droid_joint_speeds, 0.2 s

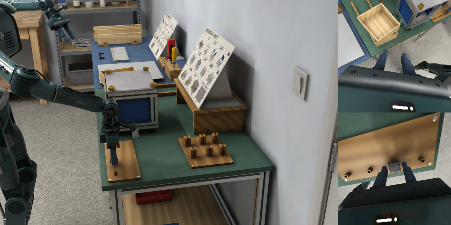R joints 64 52 -87 56 86 -66 5, 510 -457 857, 0 0 -100, 0 -100 0, 41. L joints 83 108 -77 135 105 -54 -15, 353 323 1152, 49 -41 -77, -64 -77 0, 38. Torso joints 504. Base. Camera 476 -1816 1641, 17 90 -41, 98 -19 -2

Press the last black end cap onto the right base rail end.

[0.00, 0.01, 0.00, 0.01, 0.00, 0.00, 0.00, 0.63, 0.00, 0.00, 0.00, 0.00, 0.00, 0.00, 0.00, 0.66, 0.000, 0.000, 0.000, 0.00]
